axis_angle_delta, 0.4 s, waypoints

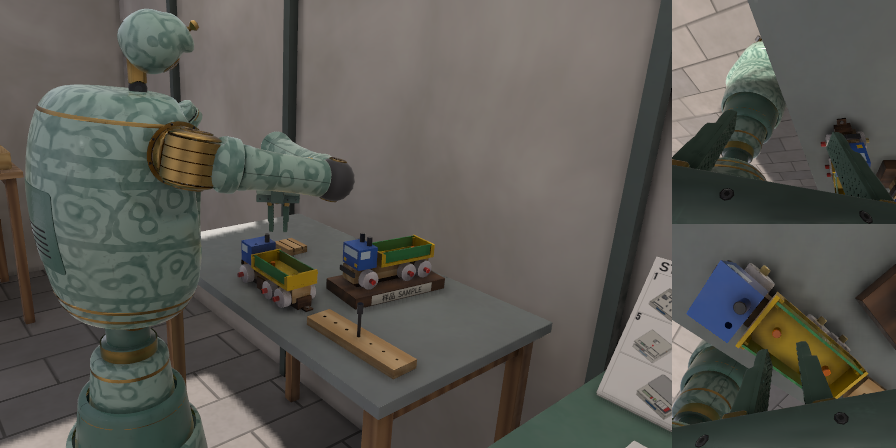R 417 6 175, 1 1 -100, 78 -63 0, 26. L 330 362 223, -17 -30 -94, 87 -50 0, 90. Base. Camera -402 -1198 658, 61 73 -31, 77 -64 4

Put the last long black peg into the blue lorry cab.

right position: -1.2 -16.0 -0.8; rotation: -0.12 0.06 -0.99 6.2; gripper: 2.9
left position: 0.0 0.0 0.0; rotation: 1.00 0.01 -0.05 0.1
base: 0.0 0.0 0.0
